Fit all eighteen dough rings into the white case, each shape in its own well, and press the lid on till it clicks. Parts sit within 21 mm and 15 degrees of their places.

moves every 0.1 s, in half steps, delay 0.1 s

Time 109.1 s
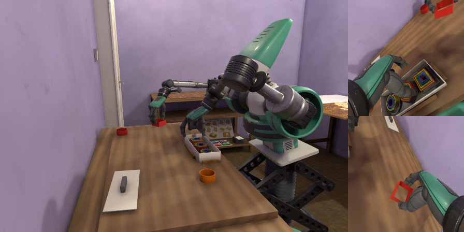C515 R478594583500600500441500419054t515512624i523581626m506581625r490543556l478542551e563554643 L521595524500600499600500505082t515502625i524405626m506405625r490460565l479461559e554520444

R560498433498468501500 L484500398500532500500e567530377
R560498433498468501500 L489500397500534500500e577538387
R560500433500468500500 L493502397500534500500e587546394
R560500433499468498500 L500502396500534500500e597548407
R560500433499468498500 L505502395500534500500
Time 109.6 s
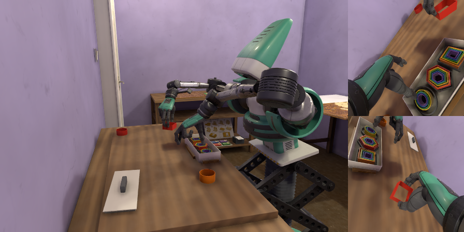C515 R496594563499600500470500405054t515512624i523581626m506581625r490543556l478542551e562553643 L517595494500600500596500471093t515507625i524399626m506399625r490460566l479461559e578532408

R560498433500468500500e477484490 L511500397500536500500
R560498433500468500500e472480486 L517500398500536500500
R560500433500468500500e468480482 L523500399500536500500
R559502436499468498500 L528504402499536498500
R556502439499470498500 L531502410499534498500
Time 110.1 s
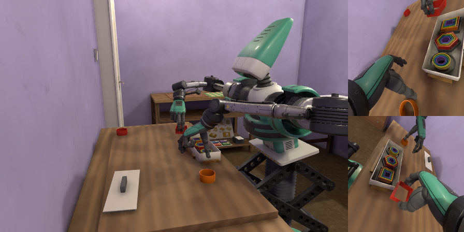C515 R510594547500600500497500400054t515512624i523581626m506581625r490543556l478542551e556550639 L520596469500600500583501445093t515507625i524399626m506399625r490460566l479461559e600544396

R551504445500472500500 L533502419500530500500
R540504457498478501500e473480478 L529500437500524500500e536526497
R528504468497486500500 L522500457499518498500e530524499
R513500485499492498500 L513498477497510500500
hold
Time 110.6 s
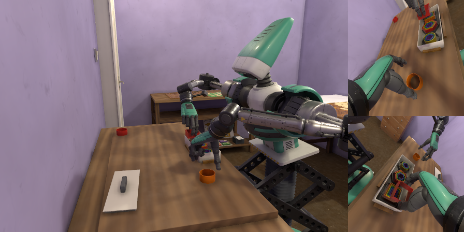C515 R522595533500600499519499402054t515512624i523581626m506581625r490543556l478542551e548546634 L527596450500600501567501426093t515507625i524399626m506399625r490460566l479461559e617555394

hold
R501500502 L500500503500500500500
L500500500
hold
R503502500 L500502500t500498500i500503500m500503500
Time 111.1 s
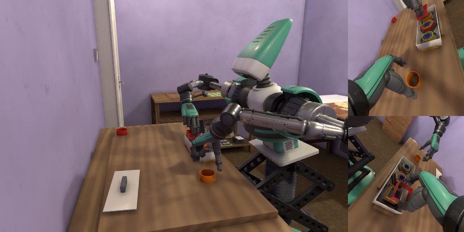C515 R523595533501600499521499402054t515512624i523581626m506581625r490543556l478542551e547546633 L528596449500600500566500425093t515507625i524399626m506399625r490460566l479461559e617556394

R515506506 L502514499t500492500i500508500m500509500
R526510510502498499500e517502512 L500526497t500489500i500511500m500512500
R520512510e512498509 L502534499t500490499i500510499m500512500
R507514502e501502502 L502536499t500490500i500510500m500512500
R500516500 L500528500500500503500t500489500i500511500m500512500
